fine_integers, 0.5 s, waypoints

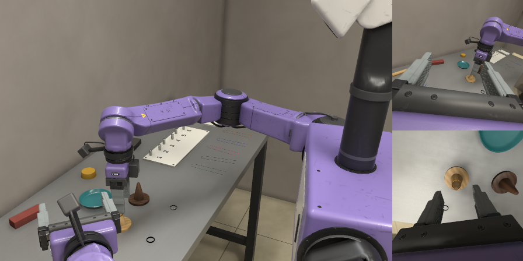R 552 -121 78, 0 0 -100, 23 -97 0, 56. L 512 147 252, 60 -80 -7, -80 -60 0, 94. Camera 173 667 683, 21 -88 -43, -97 -25 3
55239,-12098,7834,-31210,-3592,19,5629,51188,14716,25153,17335,-8650,16171,9400

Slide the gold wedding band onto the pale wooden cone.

55262,-12050,17207,-31208,-3449,1,5617,51176,14700,25163,17336,-8653,16172,9400
